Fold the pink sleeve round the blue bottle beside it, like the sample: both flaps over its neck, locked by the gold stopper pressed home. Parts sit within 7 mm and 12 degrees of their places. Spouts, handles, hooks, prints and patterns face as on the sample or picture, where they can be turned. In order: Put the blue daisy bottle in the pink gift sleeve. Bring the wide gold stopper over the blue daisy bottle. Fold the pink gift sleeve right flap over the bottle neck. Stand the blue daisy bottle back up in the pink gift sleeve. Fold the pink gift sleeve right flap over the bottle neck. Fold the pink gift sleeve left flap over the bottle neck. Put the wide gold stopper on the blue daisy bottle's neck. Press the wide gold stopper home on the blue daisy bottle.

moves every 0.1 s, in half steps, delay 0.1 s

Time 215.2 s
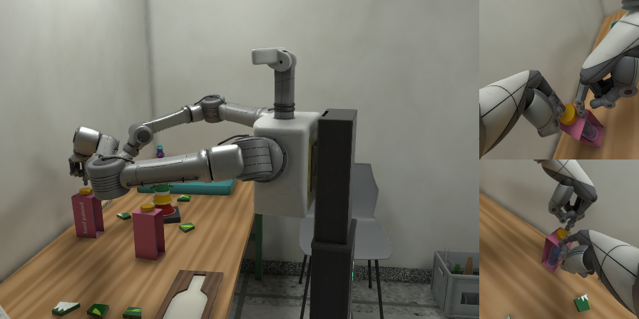C514 R383632655507596472401504490000t527585602i531618631m505544570r489540564e476565719 L358623648494599514560514421000t523452586i519450634m507453580r489457572e413585543

Ri500499501 L503510490526500511500
L504508493523500508500
L504504495515500506500
Ri499499500
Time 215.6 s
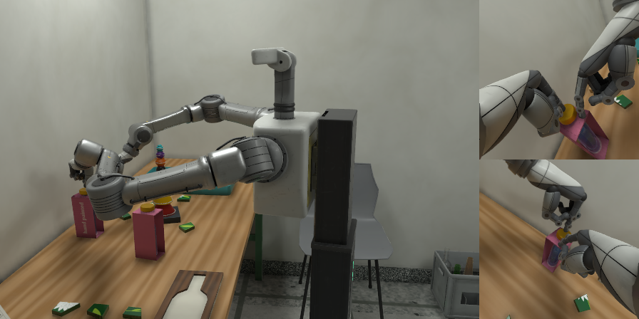C514 R383632655507596472401504490000t527585602i531618631m505544570r489540564e476565719 L358624647488595529559530425000t523452586i519450634m507453580r489457572e416596533

hold
L502500501
hold
hold
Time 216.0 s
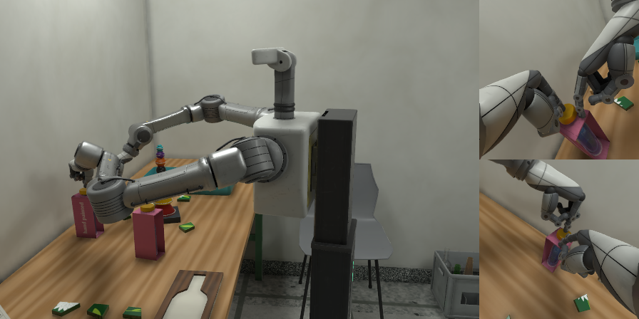C514 R383632655507596472401504490000t527585602i531618631m505544570r489540564e475565719 L358625647487594532558533426000t523452586i519450634m507453580r489457572e416598532

L501502498
L500504500
L502506501
L502506501
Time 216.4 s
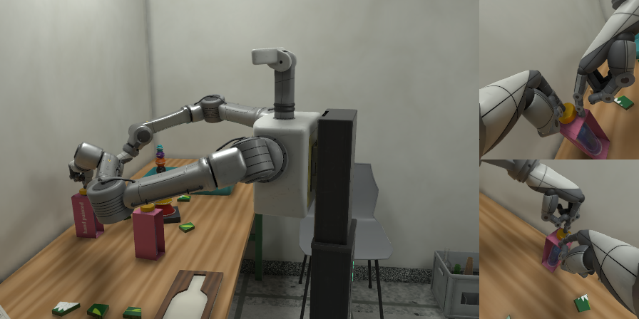C514 R383632655507596472401504490000t527585602i531618631m505544570r489540564e475565719 L357625647487594532558533426000t523452586i519450634m507453580r489457572e416598533

Ri500500501 L502506501
L502508501
L501510498i500498501
L500514500
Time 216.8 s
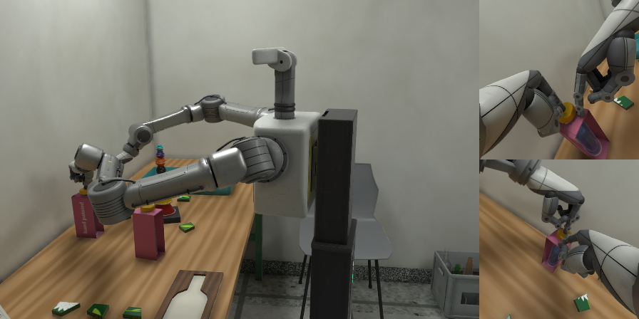C514 R383632655507596472401504490000t527585602i531619632m505544570r489540564e475565719 L357626648487594532558534426000t523452586i519450634m507453580r489457572e416599533

Ri500499500 L500518500
L500520500
hold
Ri500500499 Li499499500
hold
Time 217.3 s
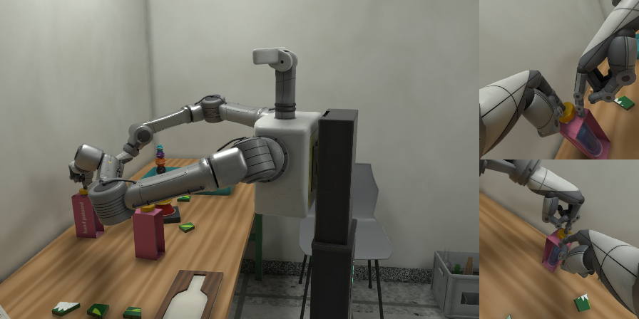C514 R383632655507596472401504490000t527585602i531619631m505544570r489540564e475565719 L357626648486593533558534426000t523452586i519448635m507453580r489457572e417599533

hold
Ri500499501 L502522499
Ri500498501 L503524497i500502500
L503526497
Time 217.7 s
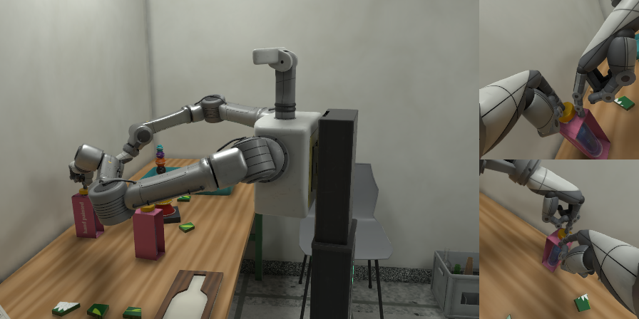C514 R383632655507596472401504490000t527585602i531619631m505544570r489540564e475565719 L357626648486593533558535426000t523452586i518447635m507453580r489457572e417599533

R500500500 L503528497i500501500
L503528497
Ri500500501 L501530496
Li500503499
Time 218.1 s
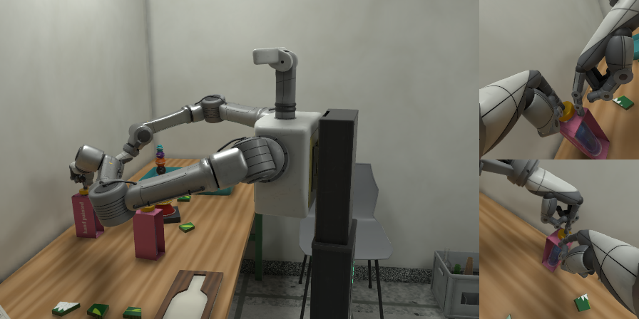C514 R383632655507596472401504490000t527585602i531618631m505544570r489540564e475565719 L358626647486593533558535426000t523452586i518445635m507453580r489457572e417600533

hold
Ri501501500 L500528500i501504499
Li501505498
hold
L500528500493500496500i500503499
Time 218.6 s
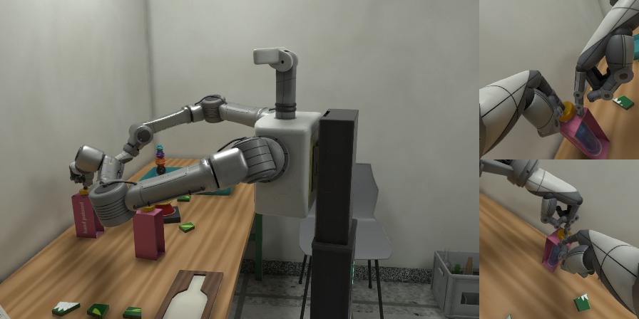C514 R383632655507596472401504490000t527585602i532619632m505544570r489540564e475565719 L358627647486593533558535426000t523452586i519447635m507453580r489457572e417600533

Ri499499500 L502530499490500493500i500503499e497490512
L502532499490498493500e497490512
Ri499500499 L501534498489498495500i500503499
Ri499501499
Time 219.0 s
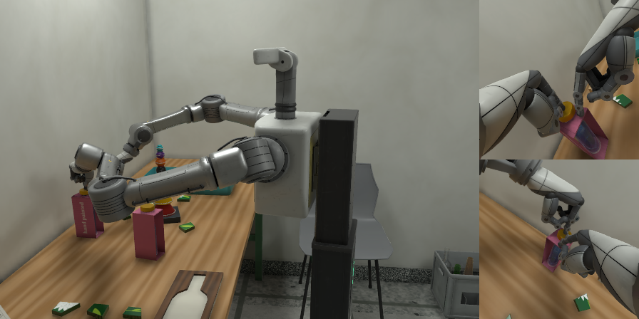C514 R383632655507596472401504490000t527585602i531619632m505544570r489540564e475565719 L358627648487595530558532425000t523452586i518448634m507453580r489457572e416597534

Ri499500499 L501536498
Ri500499500 L501538498495500496500
Li500502499
Ri500498500
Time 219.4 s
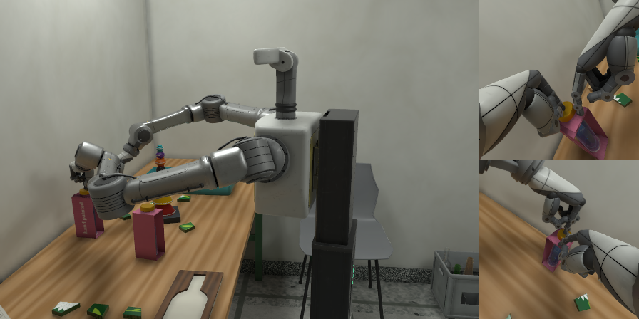C514 R383632655507596472401504490000t527585602i531619630m505544570r489540564e475565719 L358626648488595528558530425000t523452586i519448634m507453580r489457572e416596534

hold
Ri500497501 L501538496
Ri500500501
hold
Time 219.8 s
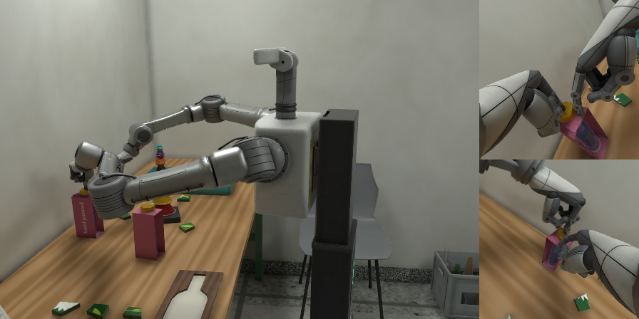C514 R383632655507596472401504490000t527585602i531618630m505544570r489540564e475565719 L358626648488595528558530425000t523452587i519449634m507453580r489457572e416596534

Ri500500501 L501534496
L501528496
L501520496
Ri499500500 L501512498
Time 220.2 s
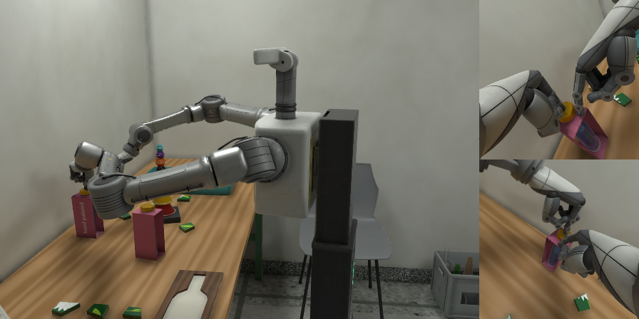C514 R383632655507596472401504490000t527585602i531618632m505544570r489540564e475565719 L358626648488595528559530425000t523452587i519449634m507453580r489457572e416596534

Ri499500499 L501504498
L501494498
L501484498489500495500
L501474502481500493500
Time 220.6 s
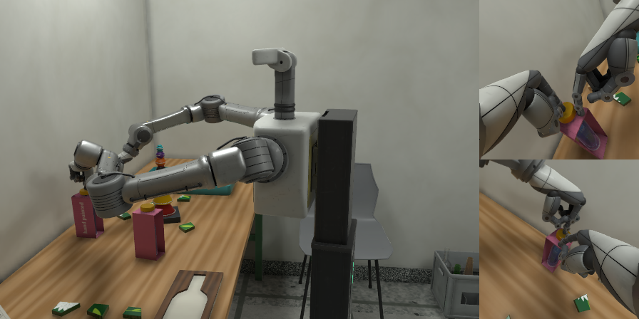C514 R383632655507596472401504490000t527585602i532618631m505544570r489540564e475565719 L357626648489596526559528424000t522453587i519451634m507453580r489457572e415595535

Ri499499501 L502470507476500491500
Ri499500500 L502474507474500490500
Ri499499501 L500480506474500490500
Ri499500500 L499484504477500492500
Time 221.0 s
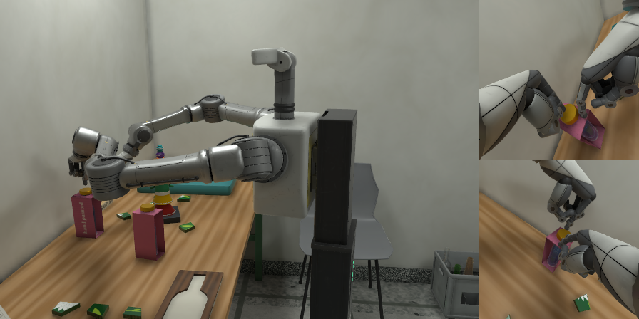C514 R383632655507596472401504490000t527585602i531619631m505544570r489540564e475565719 L357622648496599511560511421000t522453587i519451633m507453580r489457572e413584543

L501492502487500494500
L502496499
hold
Ri500499501
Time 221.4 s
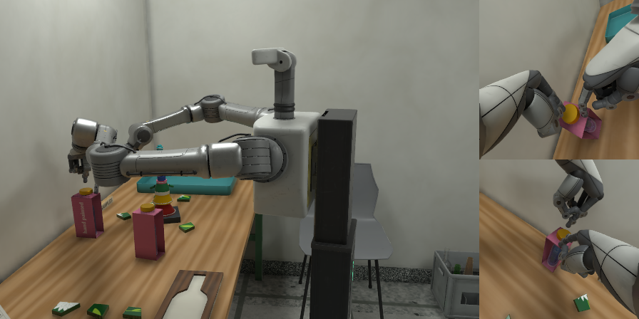C514 R383632655507596472401504490000t527585602i530619631m505544570r489540564e475565719 L357620648500600500561500420000t522453587i519451633m507453580r489457572e413578549

Li500498501
Lt499499508i498489503
Lt496507531i497469506
Lt491532545i497457504
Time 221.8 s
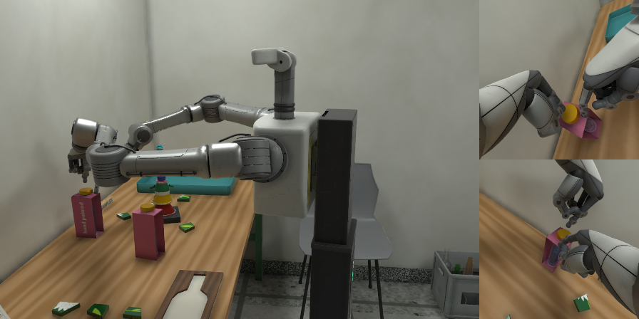C514 R383632655507596472401504490000t527585602i531619631m505544570r489540564e476565719 L357620648500600500561500420000t522452588i519448635m507453580r489457572e413578549

Lt488551535i499452498
Lt491548514i500465495
Lt496526501
Lt498511498
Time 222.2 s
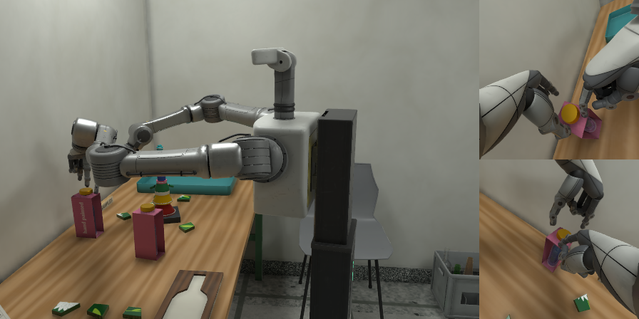C514 R383632655507596472401504490000t527585602i531618631m505544570r489540564e476565719 L357620648500600500561500420059t510500635i516394636m507453580r489457572e413578549

hold
Ri500500499 Lt500498500i500502500
L502502499t501493500i500505501
L504508499t501491501i500507501
Ri500499501 L506512500t502490500i500509501
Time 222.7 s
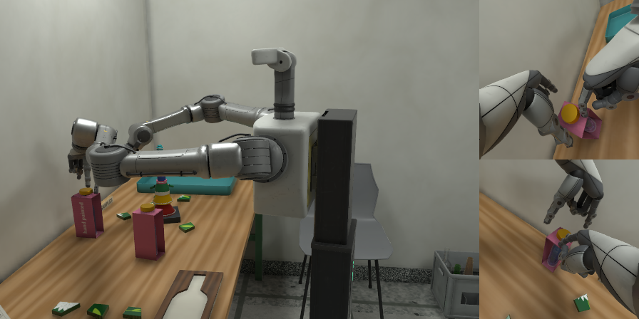C514 R383633655507596472401504490000t527585602i531619630m505544570r489540564e476565719 L357620648500600500561500420068t509506634i516391635m507453580r489457572e413578549

Ri500498501 L506514502t502490500i500510500
L504514501t502490500i500510500
Ri499499500 L504516499t502490500i500510500
L502514499t502490500i500510500
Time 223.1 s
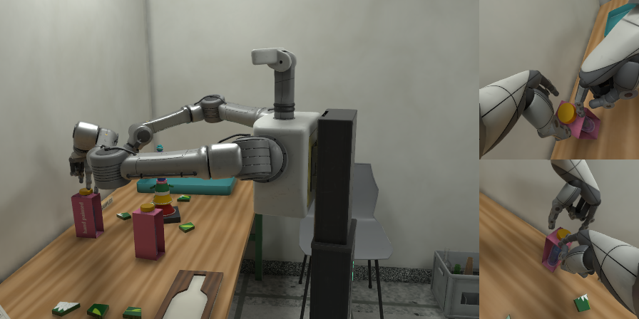C514 R383632655507596472401504490000t527585602i532618631m505544570r489540564e475565719 L358623649500600500560500420048t511493634i516403635m507453580r489457572e413580549

Ri499499501 L502512499t501496500i500505500
L502510499t500497500i500504500
L503510497t500498500i500504500
L502508499t500486498i501515498m500500497r500499497
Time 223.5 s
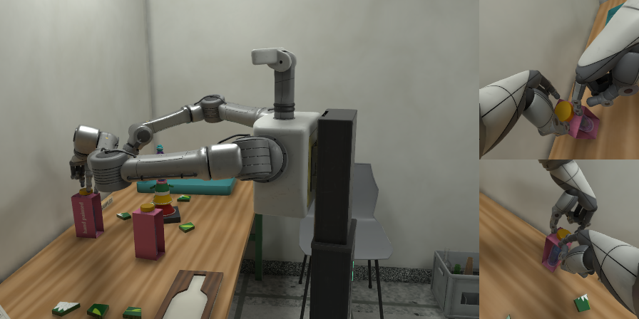C514 R383632655507596472401504490000t527585602i531619631m505544570r489540564e475565719 L358626649500600500561500420036t513485634i516412636m507453580r489457572e413582549

L502508499t500501500i500501500m500499500r500499500
L502508499t500503500m500500501r500500501
L501508496t499504501i499495501
Li500498500
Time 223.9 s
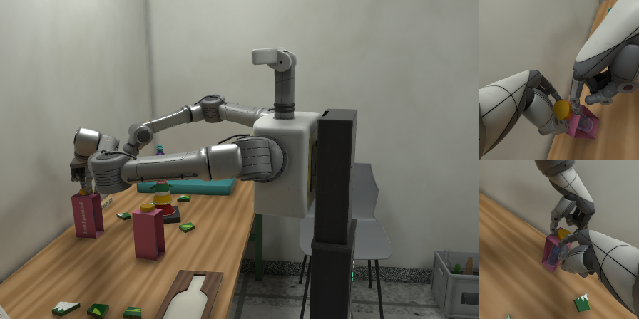C514 R383632655507596472401504490000t527585602i531618631m505544570r489540564e476565719 L358628649500600500561500420032t513483634i516416635m507453580r489456571e414584549

L502500499
hold
Ri499500500 Lt500499500
Lt500498500i500502500
Lt501495500i500505500
L502500499i500505500
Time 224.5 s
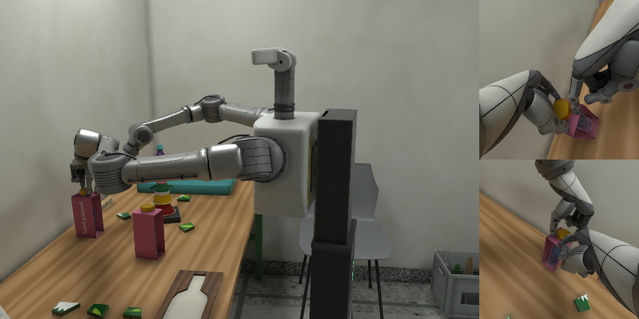C514 R383632655507596472401504490000t527585602i531619631m505544570r489540564e476565719 L358629649500600500561500420032t513483634i516416635m507453580r489456572e414584549

Lt501496500i500505500
Lt500501500i500505500
Lt500498499i500503499r500500499
Ri499499500 Lt501492499i501507499m500500498r500500497
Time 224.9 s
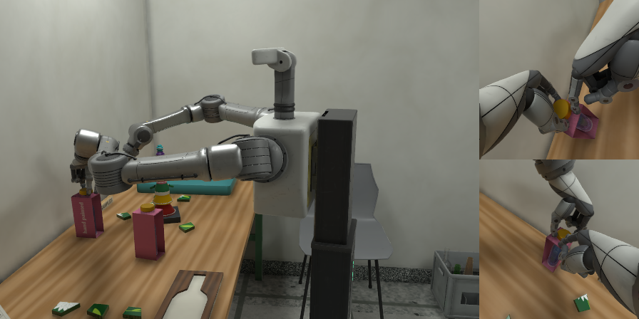C514 R383632655507596472401504490000t527585602i531619631m505544570r489540564e476565719 L358629649500600500561500420028t513481635i516420636m507453580r489456572e414584549

L501500496t501487498i501510498m500500496
Lt501488498r500500497
L502498499t501488498i501512498m500500497r500500497
L502496499t501488498m500500497r500500497
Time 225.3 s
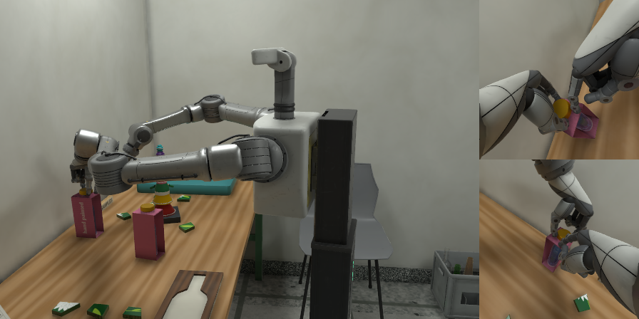C514 R383632655507596472401504490000t527585602i531619631m505544570r489540564e476565719 L358629649500600500561500420026t514479634i516420635m507453576r489456568e414584549

L502494499t501489498m500500497r500500497
Lt501488498m500500497r500499497
L502494499t501488498m500500497r500499497
Lt501488498m500500497r500499497
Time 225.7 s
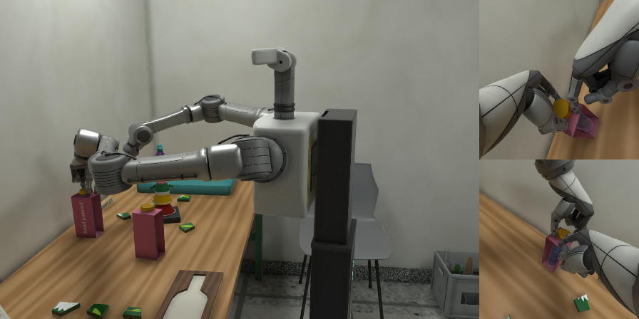C514 R383632655507596472401504490000t527585602i531619631m505544570r489540564e476565719 L358629649500600500561500420026t514479634i516421635m507453572r489456564e414584549

Ri500499501 Lt500488498m500500497
Lt500488498m500499497r500499498
Lt500488498
Lt500488498m500499499r500498499
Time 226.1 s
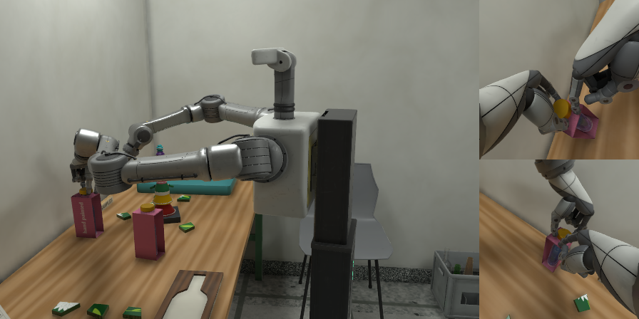C514 R383632655507596472401504490000t527585602i531619631m505544570r489540564e476565719 L358629649500600500561500420026t514479634i516421635m507452569r489455561e414584549

L503498497t500488498
L503500497t500488498
Ri499499500 L503502497t500488498
R502496499 Lt500488498
R502494499 L502500499t500488498
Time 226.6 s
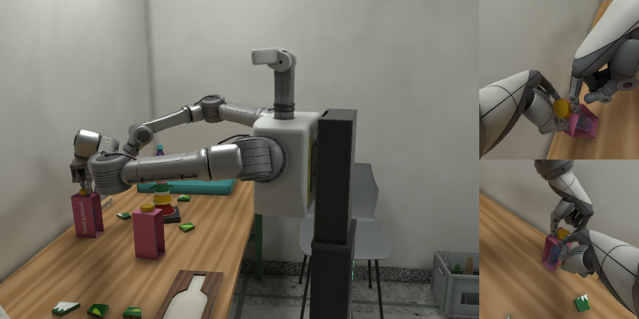C514 R383632655507596472401504490000t527585602i531619631m505544570r489540564e476565719 L358629649500600500561500420026t514479634i516421635m507452568r489453560e414584549

R504490499 Lt500488498
R506488500 Lt500488498
R510482501i501500500 Lt500488498
R516476502 Lt500488498
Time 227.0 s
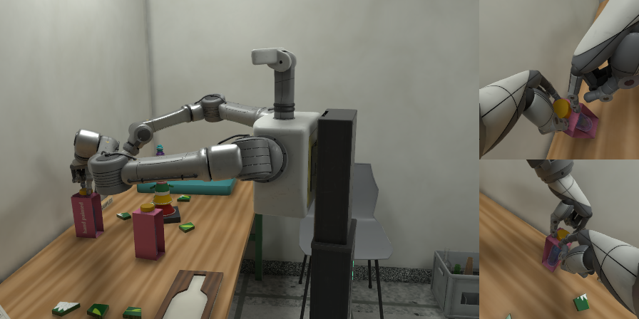C514 R384631655507596472401504490000t527585602i530618631m505544570r489540564e476564720 L358629649500600500561500420026t514479634i516421635m507452568r489453560e414584549

R522470504 Lt500488498
R524468505 Lt500488498
R515478504 Lt500488498
Lt500488498
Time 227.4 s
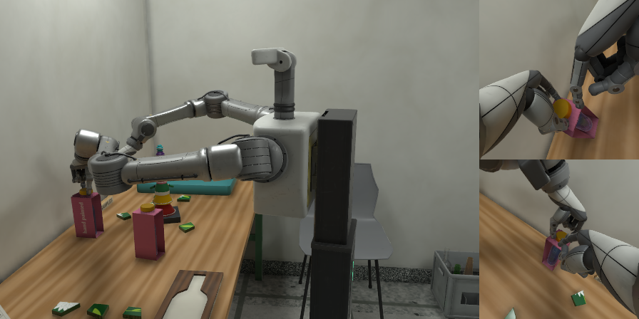C514 R387626656507596472401504490000t527585602i531618631m505544570r489540564e479560722 L358629649500600500561500420026t514479634i516421635m507452568r489453560e414584549

R502498499 Lt500488498
Lt500488498
Lt500488498
Lt500488498
R501498496 Lt500488498
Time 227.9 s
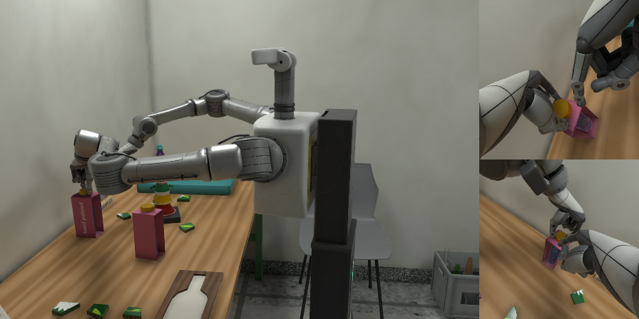C514 R388625657507596472401504490000t527585602i531618631m505544570r489540564e480559723 L358629649500600500561500420026t514479634i516421635m507452568r489453560e414584549

Lt500488498
Lt500489498
Lt500488498
Lt500488498
Lt500488498
R504494501 Lt500494499i501506499
R510486507 Lt500501500i500501500
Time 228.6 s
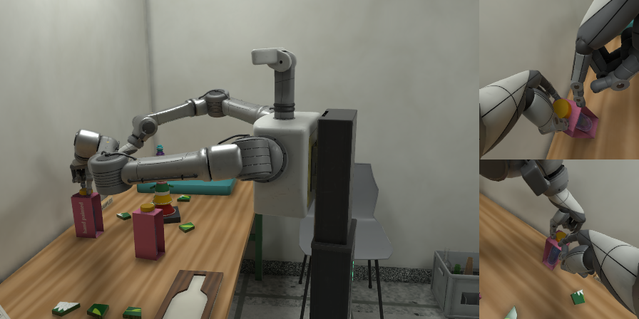C514 R388625656507596472401504490000t527585602i531618631m505544570r489540564e480559722 L358629649500600500561500420027t514479634i516421635m507452568r489453560e414584549

R513480512 L502498499i500499500
R515478515
R515478515 L502488499t500501500i500499500
R515478515 L503474497i500499500
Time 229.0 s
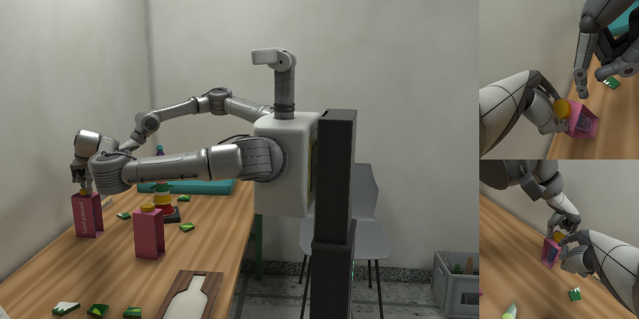C514 R390621659507596472401504490000t527585602i531618631m505544570r489540564e482558725 L358629649500600500561500420029t513481634i516419635m507452568r489453560e414584549

R515480513 L505458495t499505500i500495500m500500501e498472501
R515480513 L507442490t499507500i500492500m500501506r500502505
R515478513 L514430481t499509500i500490500
R515478513 L524424467t499508500i500491500m500500507r500501506
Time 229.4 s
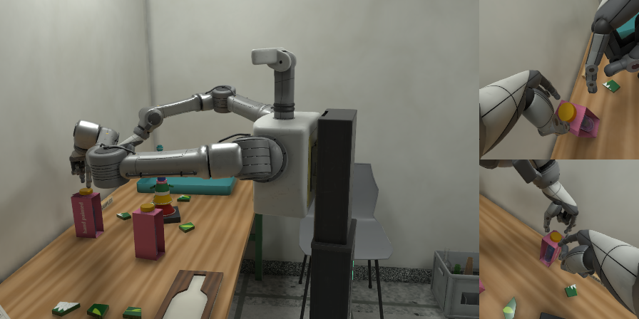C514 R393617663507596472401504490000t527585602i531618631m505544570r489540564e486556727 L359620648500600500561500420038t512487634i516412635m507453572r489454563e413579547

R515478513 L527424462m500500506r500501506
R516478511 L525438463m500500505
R512484510 L517458476m500500503r500501503
R505492505 L508480488r500501502
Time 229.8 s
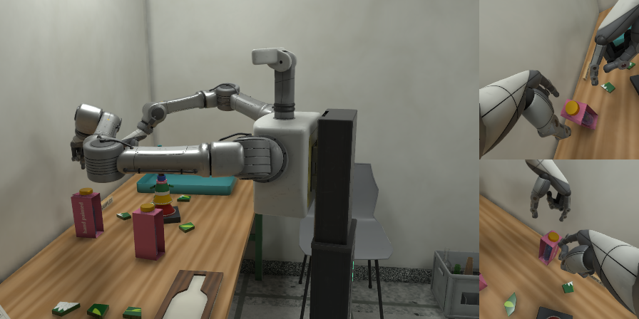C514 R396612666507596472401504490000t527585602i531618631m505544570r489540564e490554730 L364606641499600501561501420048t511493634i516405635m507453579r489456570e413572539

hold
hold
hold
L504498499
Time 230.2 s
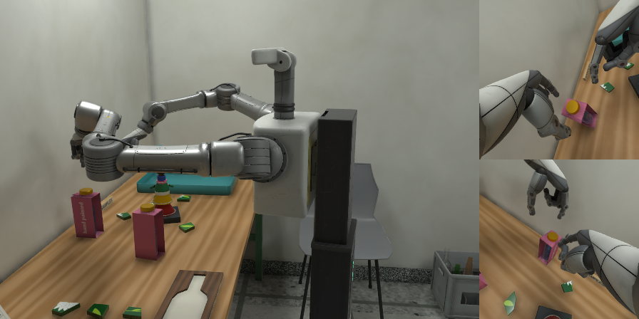C514 R396612666507596472401504490000t527585602i531618631m505544570r489540564e491554730 L364605640500600500561500420048t511493634i516405635m507453580r489457571e413571538

hold
L502498499
hold
hold
